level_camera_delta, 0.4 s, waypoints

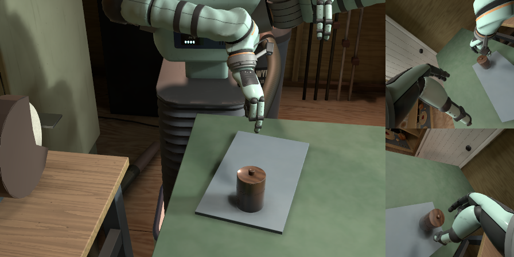R 122 572 940, 0 100 0, 20 0 -98, 35, tips 12 6 104, 13 71 105, 5 37 62. L 280 415 1084, 0 100 0, 6 0 100, 81, tips 13 10 103, 18 -89 104, 3 -90 105. Camera 769, -1 53 85, 100 2 0

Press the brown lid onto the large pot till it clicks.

done
